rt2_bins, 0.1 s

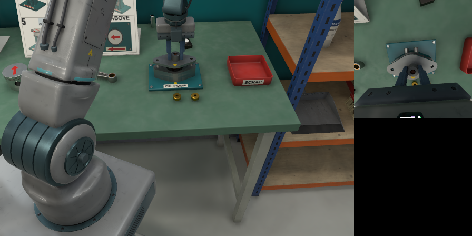R 589 1 91, 0 0 -100, 45 -90 0, 27. Base. Camera -134 -303 625, 64 26 -73, 38 -92 0

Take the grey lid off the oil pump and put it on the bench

0 128 128 136 128 128 128 215 128 128 128
